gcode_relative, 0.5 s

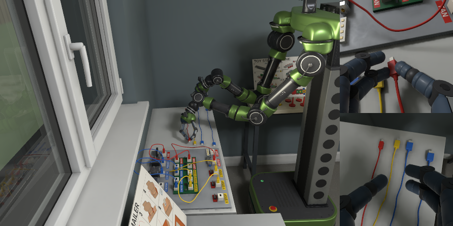R 581 -233 142, 20 -57 -79, -95 -30 -3, 23, tips 0 -20 146, 12 20 147, -12 19 147. L 658 111 47, 4 72 -69, 96 -22 -17, 8, tips 0 7 144, 12 -23 147, -12 -13 146. Base. Camera 652 1489 877, 6 -90 -44, -100 -3 -8

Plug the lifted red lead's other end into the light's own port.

T1 G91 G1 X44.6 Y-2.1 Z-31.1 A-10.9 B8.1 C3.6 S23.0
T2 G91 G1 X-3.3 Y12.1 Z21.3 A-22.3 B-12.7 C20.4 S0.0
